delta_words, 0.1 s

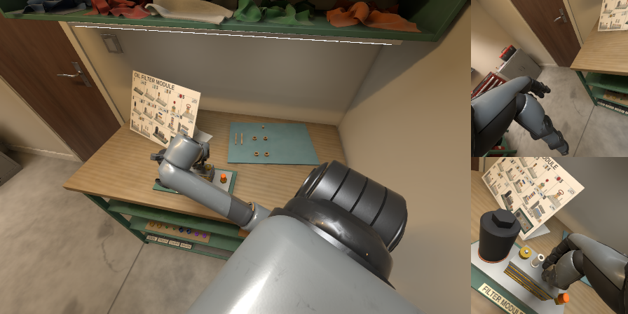R -137 504 418, -2 100 4, 10 -4 99, 4, tips 17 34 123, 24 52 125, 6 57 124, -14 43 57. L -548 370 47, 0 100 0, 74 0 -67, 96, tips 17 13 122, 29 -106 123, 6 -107 125, -18 -107 121. Base. Head -48 48. Camera 624, 0 74 67, 100 0 0

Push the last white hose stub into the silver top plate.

R down 1 close 4t500511497i500497499m500493497r500499501 L right 0 B500500500
